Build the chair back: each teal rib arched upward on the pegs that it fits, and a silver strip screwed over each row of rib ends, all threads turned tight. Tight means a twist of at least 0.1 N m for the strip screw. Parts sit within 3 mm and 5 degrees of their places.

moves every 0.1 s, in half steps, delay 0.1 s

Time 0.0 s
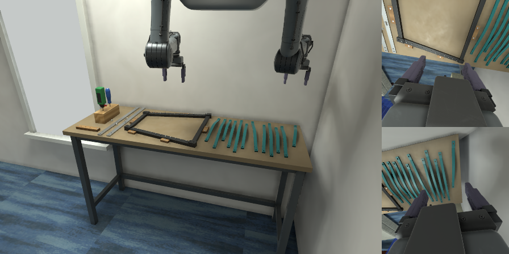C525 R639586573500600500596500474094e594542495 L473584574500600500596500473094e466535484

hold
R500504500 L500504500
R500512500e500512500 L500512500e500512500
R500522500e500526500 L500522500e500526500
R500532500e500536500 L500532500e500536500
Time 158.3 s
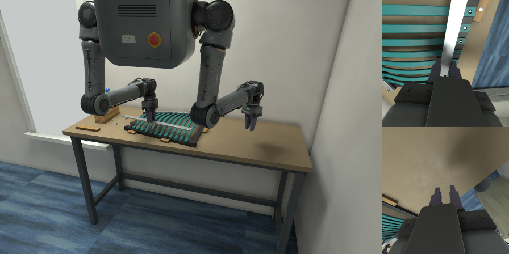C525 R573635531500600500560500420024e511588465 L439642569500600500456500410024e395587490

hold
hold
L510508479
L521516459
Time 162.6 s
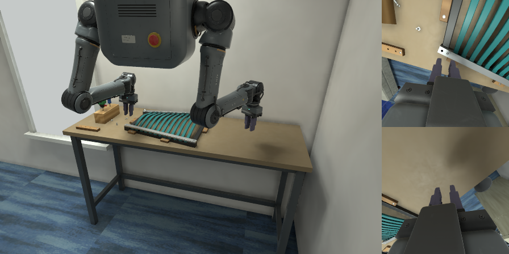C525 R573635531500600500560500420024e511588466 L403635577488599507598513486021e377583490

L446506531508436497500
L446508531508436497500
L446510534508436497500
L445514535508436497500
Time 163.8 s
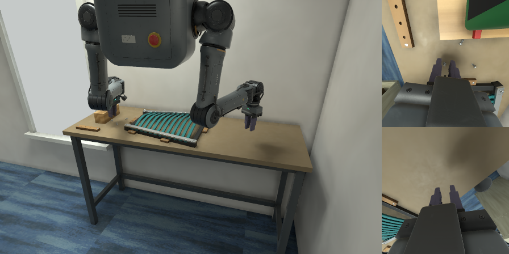C525 R573635531500600500560500420024e511588465 L372646598488599506545500589021e394589510

hold
L500500500500500500500
hold
hold
hold
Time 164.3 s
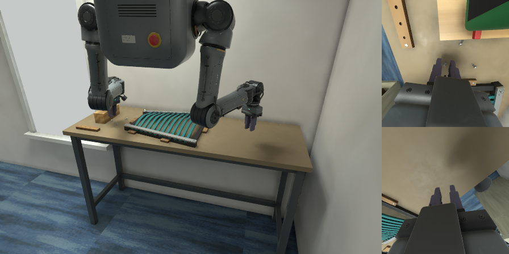C525 R573635531500600500560500420024e511588465 L372646598488599506545500589021e394589510

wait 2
L521524490
L542548483501498501500
L544552482
L528544489e541500499
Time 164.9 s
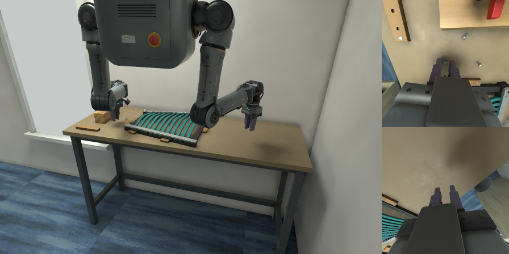C525 R573635531500600500560500420024e511588465 L378653596487599506545500589021e398589508

L511534497
L504524501
L500512500
hold
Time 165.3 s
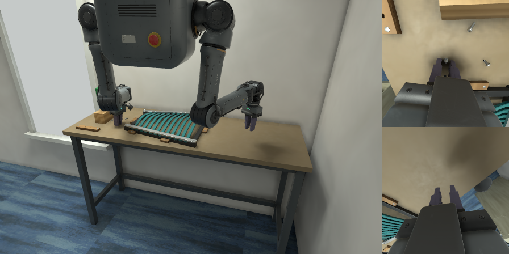C525 R573635531500600500560500420024e511587465 L381660595487599507545500590021e405589508

hold
L500500500500500500479
hold
hold
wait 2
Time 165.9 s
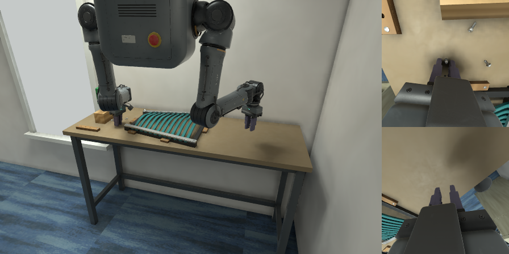C525 R573635531500600500560500420024e511587465 L381660595487599507545500590013e405589508

hold
hold
hold
L500500500500500500517
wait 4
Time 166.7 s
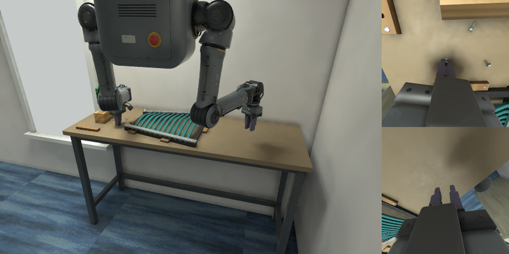C525 R573635531500600500560500420024e511587465 L381660595487599507545500590008e405589508

hold
hold
hold
L500474500
L499448501500502500500
